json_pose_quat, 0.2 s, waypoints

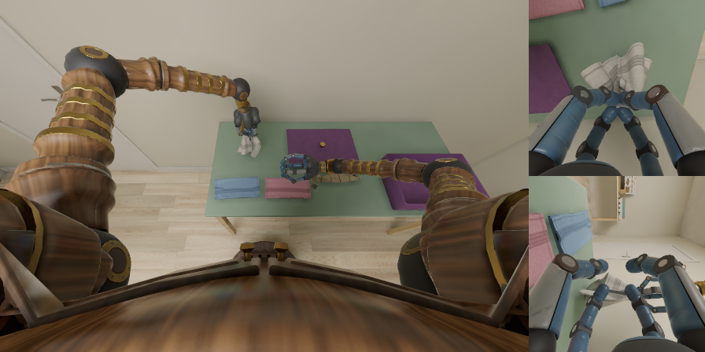R 567 -104 982, 0 100 -9, 71 6 70, 45, tips 0 -32 179, 32 0 179, 0 32 179, -32 0 179. L 757 74 1052, 11 -7 -99, -59 80 -13, 6, tips 0 14 175, 10 4 173, -3 -11 173, -13 -2 174. Base. Head 0 62. Camera 104 -2 1786, 46 0 -89, 0 -100 0
{"right": {"position": [0.567, -0.104, 0.982], "rotation": [0.260, -0.281, -0.682, -0.623], "gripper": 0.045, "thumb": [0.000, -0.032, 0.179], "index": [0.032, 0.000, 0.179], "middle": [0.000, 0.032, 0.179], "ring": [-0.032, 0.000, 0.179]}, "left": {"position": [0.757, 0.074, 1.052], "rotation": [0.043, -0.314, 0.947, -0.053], "gripper": 0.006, "thumb": [0.000, 0.014, 0.175], "index": [0.010, 0.004, 0.173], "middle": [-0.003, -0.011, 0.173], "ring": [-0.013, -0.002, 0.174]}, "base": [0.000, 0.000, 0.000], "head": [0.000, 1.083]}

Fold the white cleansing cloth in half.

{"right": {"index": [0.033, 0.000, 0.179]}, "left": {"position": [0.741, 0.075, 1.076], "rotation": [0.029, -0.323, 0.943, -0.066], "gripper": 0.000, "thumb": [0.000, 0.003, 0.168], "index": [-0.007, 0.000, 0.162], "middle": [0.000, 0.005, 0.162], "ring": [0.006, 0.000, 0.162]}, "head": [0.002, 1.083]}
